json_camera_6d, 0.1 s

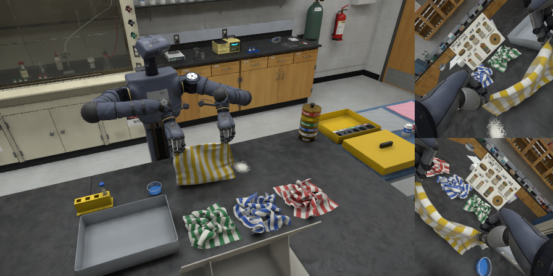R -123 55 1239, 10 89 45, 44 37 -82, 0, tips 16 39 126, 23 52 126, 4 51 127, -13 47 122, -28 49 110. L 76 14 1285, 6 90 43, -12 -42 90, 0, tips 14 -41 125, 20 -48 125, 4 -49 126, -13 -47 121, -28 -49 109. Base. Camera 899, -5 -85 -52
{"right": {"position": [-0.123, 0.055, 1.239], "rotation": [0.894, -0.276, 0.354, 0.438, 0.367, -0.821], "gripper": 0.000, "thumb": [0.016, 0.039, 0.126], "index": [0.023, 0.052, 0.126], "middle": [0.004, 0.051, 0.127], "ring": [-0.013, 0.047, 0.122], "little": [-0.028, 0.049, 0.110]}, "left": {"position": [0.076, 0.014, 1.285], "rotation": [-0.991, 0.108, -0.079, -0.118, -0.424, 0.898], "gripper": 0.000, "thumb": [0.014, -0.041, 0.125], "index": [0.020, -0.048, 0.125], "middle": [0.004, -0.049, 0.126], "ring": [-0.013, -0.047, 0.121], "little": [-0.028, -0.049, 0.109]}, "base": [0.000, 0.000, 0.000]}

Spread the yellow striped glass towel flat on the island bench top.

{"right": {"position": [-0.126, 0.028, 1.227], "rotation": [0.894, -0.274, 0.356, 0.438, 0.361, -0.823], "gripper": 0.000, "thumb": [0.017, 0.066, 0.114], "index": [0.020, 0.039, 0.120], "middle": [0.005, 0.041, 0.122], "ring": [-0.013, 0.048, 0.122], "little": [-0.028, 0.050, 0.110]}, "left": {"position": [0.073, -0.013, 1.274], "rotation": [-0.991, 0.112, -0.077, -0.117, -0.421, 0.900], "gripper": 0.000, "thumb": [0.018, -0.064, 0.115], "index": [0.019, -0.035, 0.120], "middle": [0.005, -0.041, 0.122], "ring": [-0.013, -0.048, 0.121], "little": [-0.028, -0.049, 0.109]}, "base": [0.000, 0.000, 0.000]}
